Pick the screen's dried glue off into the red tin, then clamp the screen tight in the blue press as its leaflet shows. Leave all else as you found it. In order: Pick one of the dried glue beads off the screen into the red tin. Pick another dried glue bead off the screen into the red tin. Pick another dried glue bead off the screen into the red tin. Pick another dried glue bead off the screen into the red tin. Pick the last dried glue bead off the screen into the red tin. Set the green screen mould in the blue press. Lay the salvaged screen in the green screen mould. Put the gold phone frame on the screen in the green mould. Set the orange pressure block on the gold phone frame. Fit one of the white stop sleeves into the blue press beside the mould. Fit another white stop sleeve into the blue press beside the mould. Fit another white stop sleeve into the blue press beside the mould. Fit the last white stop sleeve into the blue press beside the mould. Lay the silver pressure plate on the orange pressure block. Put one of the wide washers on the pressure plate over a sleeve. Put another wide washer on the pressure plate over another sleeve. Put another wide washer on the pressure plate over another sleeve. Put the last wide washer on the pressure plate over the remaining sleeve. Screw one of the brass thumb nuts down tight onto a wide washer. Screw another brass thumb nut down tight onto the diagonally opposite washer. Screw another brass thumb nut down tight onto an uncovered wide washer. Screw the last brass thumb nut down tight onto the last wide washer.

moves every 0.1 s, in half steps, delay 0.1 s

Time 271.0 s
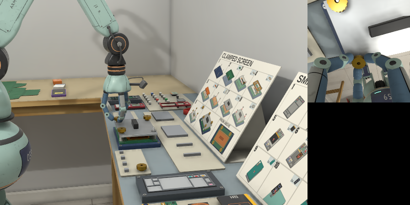C513 R468587559500600500451500413025t500480647i517511647m481509646e421453542

R500500500498384500500t500499500i501500500m500501500
R500500500498384500500t500499500i502500500m500501500
R500500500500382500500
R500500500500382500500m500501500
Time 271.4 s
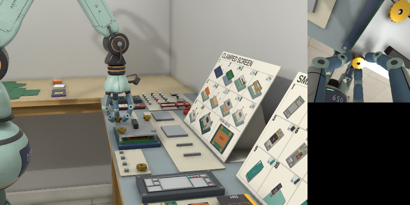C513 R468587559500600499535499406029t500477647i519511647m479511646e421453543

R500500500500382500500
R500500500500382500500
R500500500500382500500
R500500500500382500500
